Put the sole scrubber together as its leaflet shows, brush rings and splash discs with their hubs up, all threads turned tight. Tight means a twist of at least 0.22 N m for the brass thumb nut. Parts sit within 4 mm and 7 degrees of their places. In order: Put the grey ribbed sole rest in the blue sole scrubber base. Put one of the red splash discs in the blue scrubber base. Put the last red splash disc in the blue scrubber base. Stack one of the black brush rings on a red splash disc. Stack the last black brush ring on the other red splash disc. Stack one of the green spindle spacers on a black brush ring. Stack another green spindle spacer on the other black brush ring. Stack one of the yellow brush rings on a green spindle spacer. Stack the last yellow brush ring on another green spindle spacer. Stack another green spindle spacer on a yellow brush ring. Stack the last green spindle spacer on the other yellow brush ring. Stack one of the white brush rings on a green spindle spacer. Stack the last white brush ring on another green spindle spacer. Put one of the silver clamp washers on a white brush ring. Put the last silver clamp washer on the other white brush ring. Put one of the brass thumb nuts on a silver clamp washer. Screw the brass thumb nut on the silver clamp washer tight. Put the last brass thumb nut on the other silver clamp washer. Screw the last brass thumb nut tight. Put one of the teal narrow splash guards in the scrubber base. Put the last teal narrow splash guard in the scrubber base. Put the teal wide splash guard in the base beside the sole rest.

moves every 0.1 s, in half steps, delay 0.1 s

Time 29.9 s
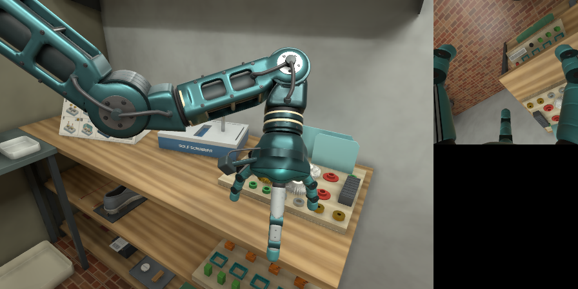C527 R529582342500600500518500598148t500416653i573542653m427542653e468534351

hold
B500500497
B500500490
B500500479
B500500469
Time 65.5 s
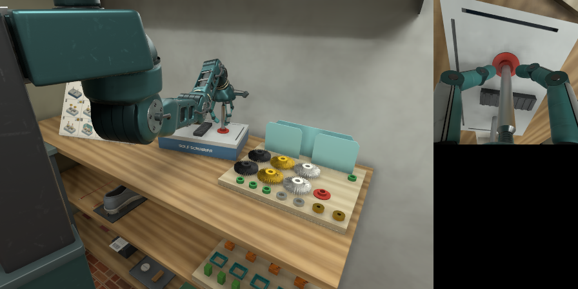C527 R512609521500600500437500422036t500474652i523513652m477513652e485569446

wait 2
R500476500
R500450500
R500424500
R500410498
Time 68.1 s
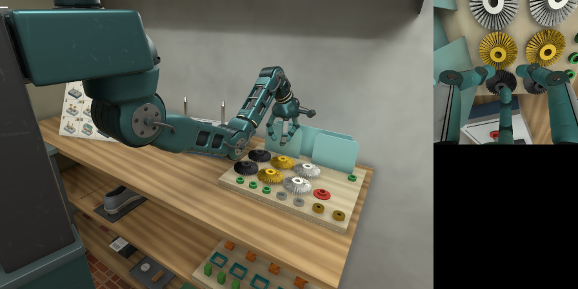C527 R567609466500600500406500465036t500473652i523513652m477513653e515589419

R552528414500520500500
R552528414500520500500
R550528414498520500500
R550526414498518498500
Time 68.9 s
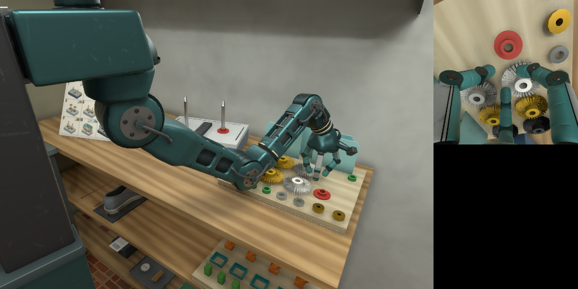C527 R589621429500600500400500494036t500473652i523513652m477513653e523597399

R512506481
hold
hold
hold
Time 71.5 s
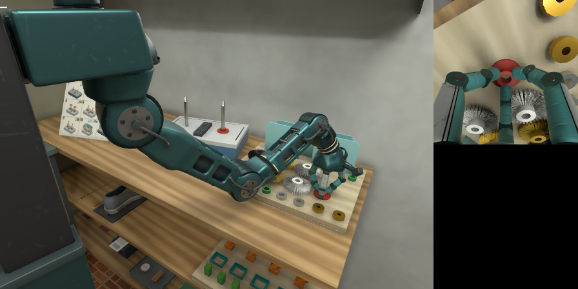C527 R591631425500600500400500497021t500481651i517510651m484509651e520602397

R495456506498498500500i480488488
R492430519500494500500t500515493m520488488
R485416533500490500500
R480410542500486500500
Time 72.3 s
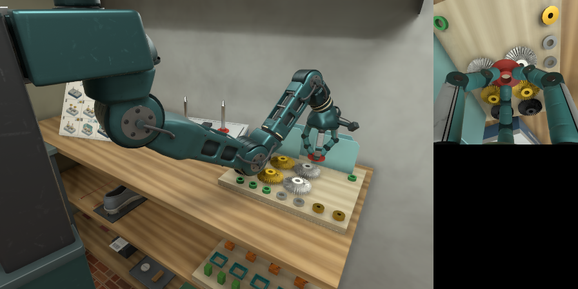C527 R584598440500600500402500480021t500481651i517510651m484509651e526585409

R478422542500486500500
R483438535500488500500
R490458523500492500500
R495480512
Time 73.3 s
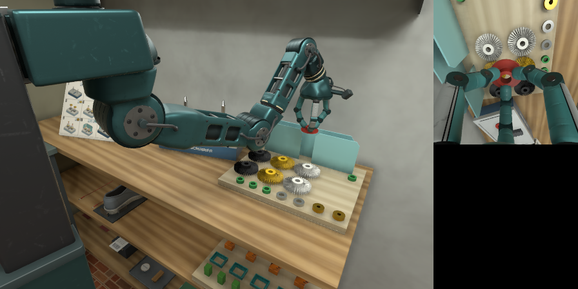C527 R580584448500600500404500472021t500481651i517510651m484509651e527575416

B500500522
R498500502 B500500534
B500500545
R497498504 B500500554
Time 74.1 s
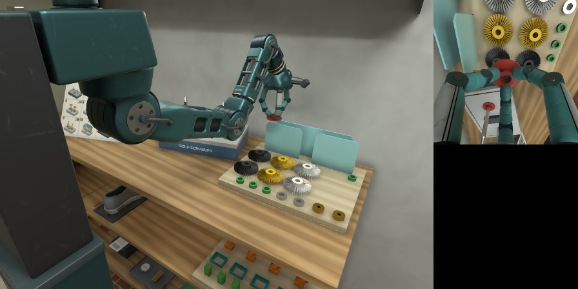C527 R549584480500600500416500446021t500481651i517510651m484509651e505575436

R497500501 B501500577
B501500577
R500500500 B500500575
B500500571
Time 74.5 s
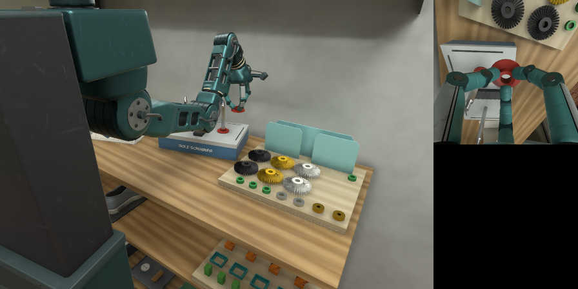C527 R517584500500600500431500428021t500481651i517510651m484509651e485575447

B501500565
B501500558
B500500549
R503500500 B500500539
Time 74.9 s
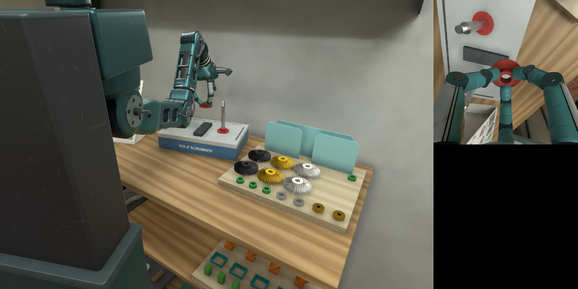C527 R488584510500600500446500416021t500481651i517510651m484509651e467575452

B500500528
B500500517
R504500499
hold
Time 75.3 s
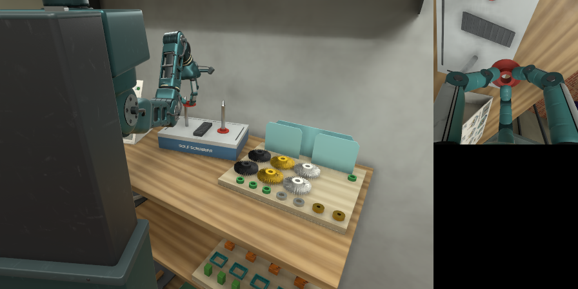C527 R476584513500600500452500412021t500481651i517510651m484509651e462575453

hold
Ri480489488
hold
hold
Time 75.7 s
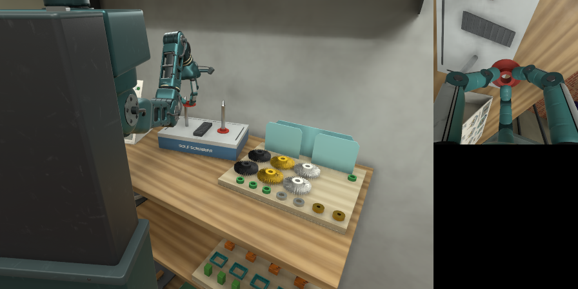C527 R477584513500600500452500412021t500481651i517510651m484509651e462575453

R497490515500498500500
R493480535500496500500
R487470553500494500500
R484466567502494499500
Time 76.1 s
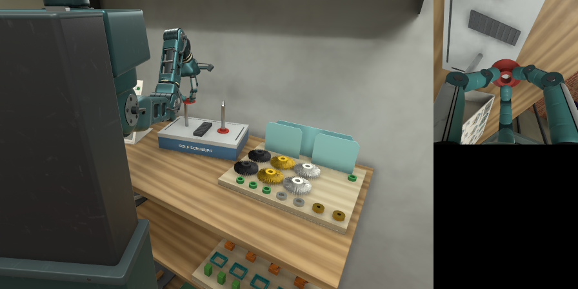C527 R476580519500600500454500411021t500481651i517510651m484509651e461567456

R480474572503494500500
R478488569503494500500
R481502551501494502500
R488512532
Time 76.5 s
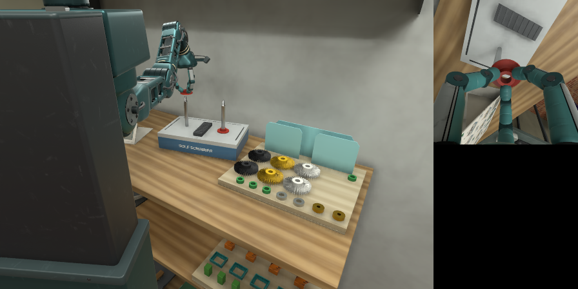C527 R471577533500600499458499409021t500481651i517510651m484509651e459549459

R493510516
hold
hold
hold
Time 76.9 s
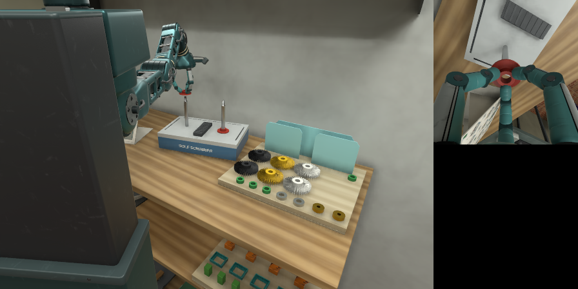C527 R471579535499600500459500409021t500481651i517510651m484509651e458547459

R501512502
R500524503
R500532503
R498534501
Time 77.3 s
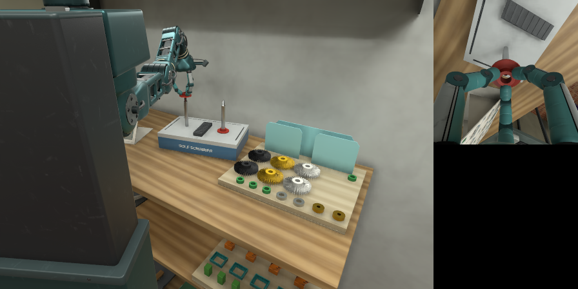C527 R471583536499600500459500409021t500481651i517510651m484509651e458551459

R500536500
R500540500
R500552500
R500566500i480490488
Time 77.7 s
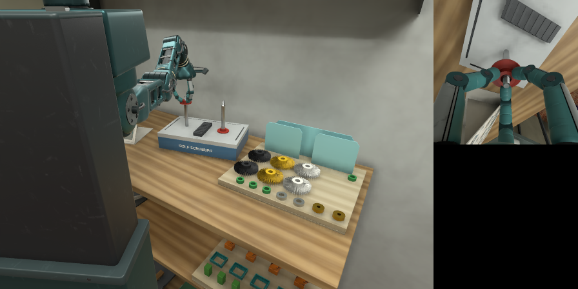C527 R471592536500600500459500409021t500481651i517510651m484509651e458558458

R500572500i480490488
R500568500i480490488
R500552500i480490488
R500534500t500511495i484492492m515491492
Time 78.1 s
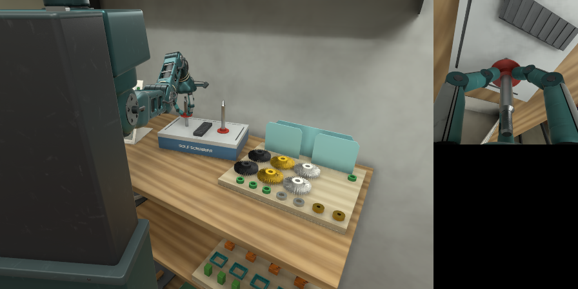C527 R471607536499600500459500409021t500481651i517510651m484509651e458566456

R500518500t500504499i494497498m505497498
Rt500499500i501500500m499500500
Rt500499500
Rt500498499i501501499m499501499
Rt500498500i502501500m498501500
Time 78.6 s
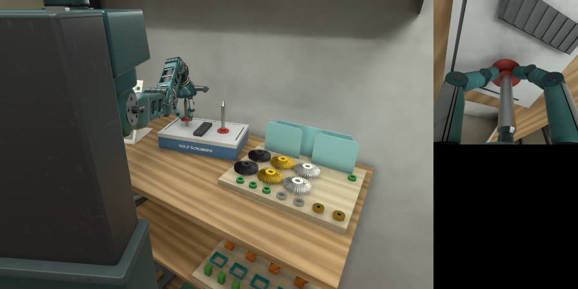C527 R471609536499600500459500409025t500479652i519511652m482510652e458567456

Rt500497500i502501500m498501500
Rt500498500i502501500m498501500
Rt500498500i502501500m497502500
Rt500498501i502501501m497502501
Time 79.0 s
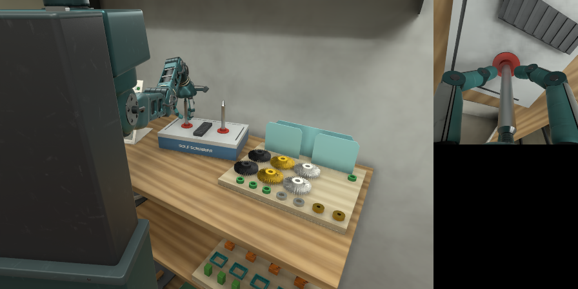C527 R471609536499600500459500409031t500476651i521512651m480512651e458567456

Rt500498501i502501501
Rt500498501i502501501
hold
Rt500499500
Rt500499500
R500496500t500497500i502501500m498501500
R500478500t500495500i504503500m496503500
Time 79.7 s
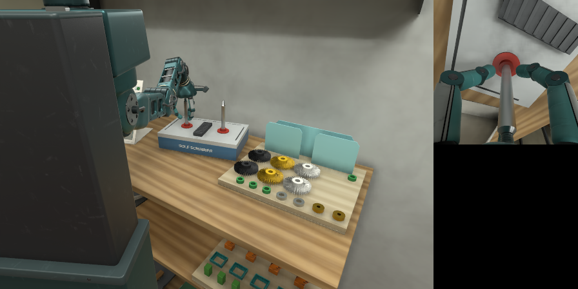C527 R471609536499600500459500409037t500473652i523513652m477513652e458567456

R500452500
R500426500
R499408498
R499406498
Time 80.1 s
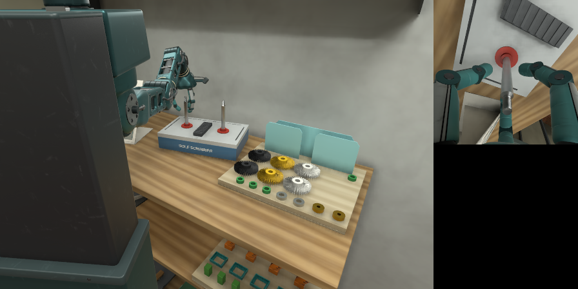C527 R470594536500600500459500409045t500469652i527515652m473515652e458559458

R500414497499500498500
R508436488499502498500
R519462476500506500500
R544484462500512500500
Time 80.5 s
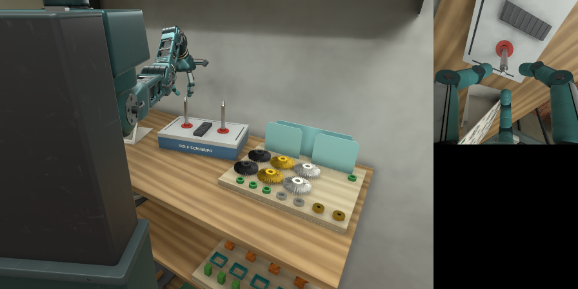C527 R472579533500600501457501410045t500469652i527516652m473515652e459552459

R569494457500518500500
R587494460500520500500
R596490465500518500500
R598488466500518500500
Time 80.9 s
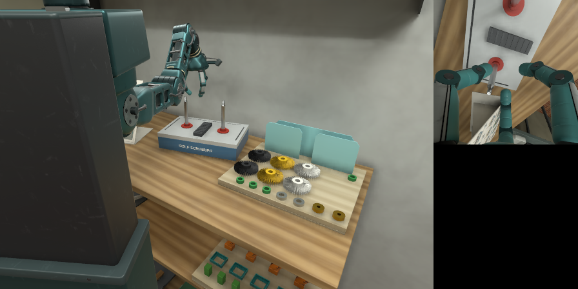C527 R490578524500600501445501417045t500469652i527516652m473516652e469558456

R598492466500518497500
R597502462500518497500
R591514456500520500500
R582532451500520500500
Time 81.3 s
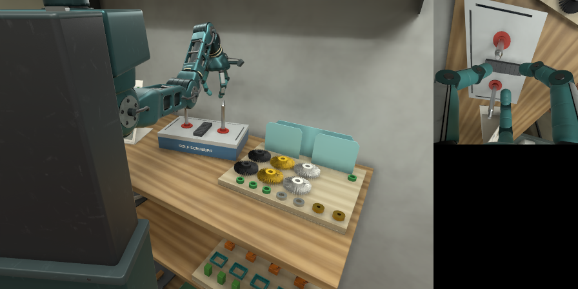C527 R511578516501600502433502425045t500469652i527516652m473516652e480561452

R571548447500518500500
R564560445500518500500
R558566445500520500500
R552568444500520500500
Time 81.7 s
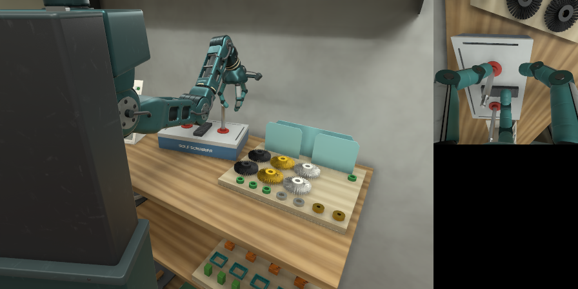C527 R526590504501600502423502436045t500469652i527516652m473516652e488574445

R551568443498518501500
R554570446497516500500
R556570449497518500500
R557570459498518501500
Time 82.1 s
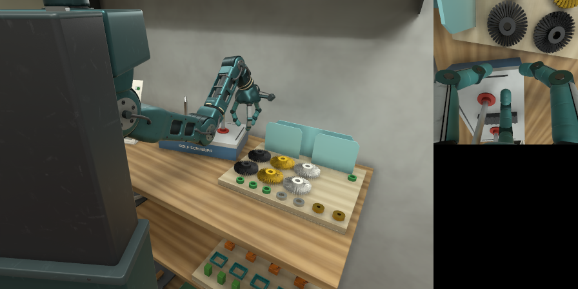C527 R537606492501600501415501447045t500469652i527516652m473516652e492585436

R559566470498516501500
R549550484499512498500
R534532494499508498500
R517516498
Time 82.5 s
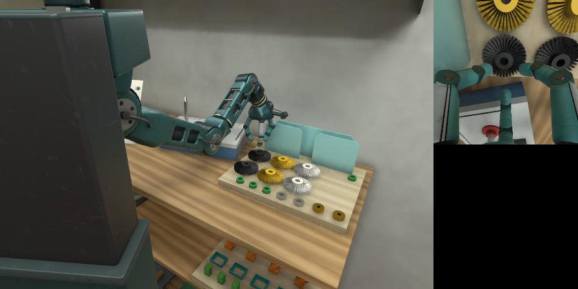C527 R548617487500600500410500455046t500469652i527516652m473516652e496588432

hold
hold
hold
hold
hold
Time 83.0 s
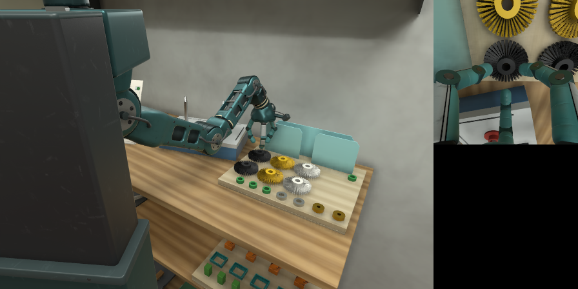C527 R549618487500600500410500456046t500469652i527516652m473516652e496588432

R498498501
hold
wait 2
R500516500
R499532498
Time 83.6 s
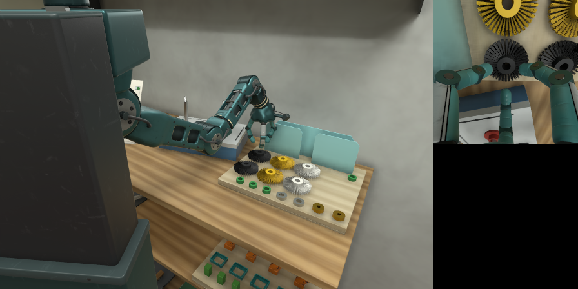C527 R549618487501600500410500456046t500469652i527516652m473516652e496588432

R499540498
R500538500
R500532500
R500522500
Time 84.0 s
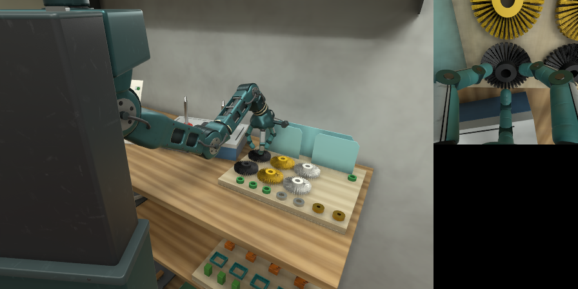C527 R548626487500600500410500456046t500469652i527516652m473516652e494591430

hold
R499504498
Rt500502500i498499500m502499500
Rt500505500i496498500m504498500
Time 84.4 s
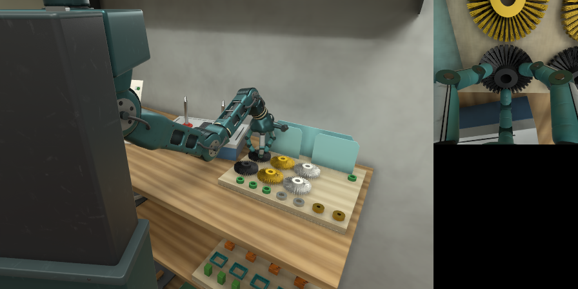C527 R548628487500600500410500456045t500469652i527516652m473515652e494592430

hold
Rt500505500i496498500m504498500
Rt500505500i496498500m504498500
Ri496498500m504498500
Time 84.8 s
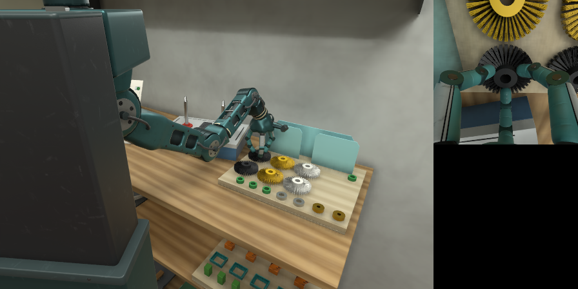C527 R548628487500600500410500456036t500474652i523513652m477513652e494592430

Rt500503498i496497498m504497498
Rt500511495i486492493m514492493
Rt500518491i478487487m522487487
hold
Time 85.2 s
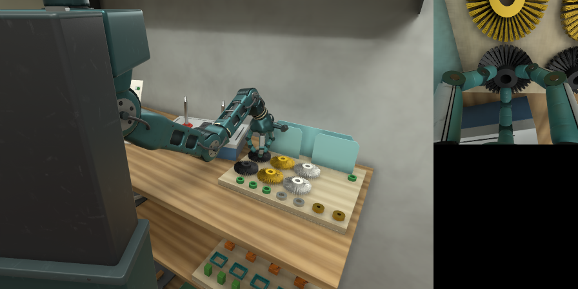C527 R548628487500600500410500456030t500477652i520512652m480512652e494592430

Rt500518491i478487487m522487487
Rm523487487
Ri477487487
R500496500t500519491i476486486m524486486
R496476498
R489450496501498502500
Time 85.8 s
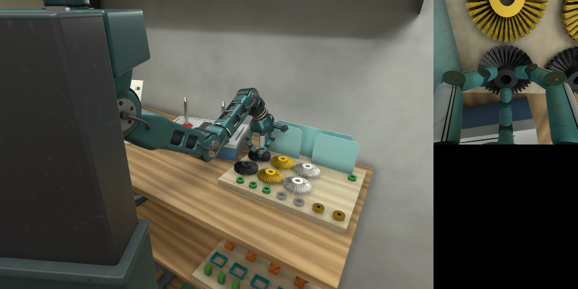C527 R548628487500600500410500456029t500477651i520511651m480512651e494592430

R472428498503494500500
R457416502502492499500
R453410519500490500500
R457408539498488501500
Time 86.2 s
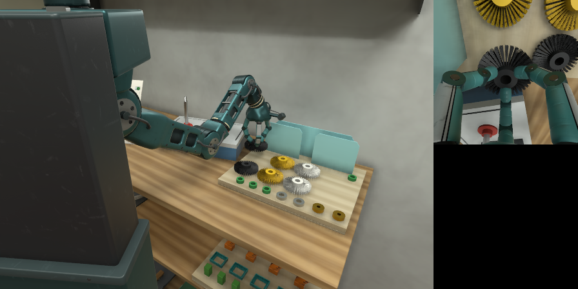C527 R542612487501600501412502452029t500477651i519511651m480512651e493588434

R459410548500486503500
R459412551500486503500
R456412551500488500500
R452414552500488500500
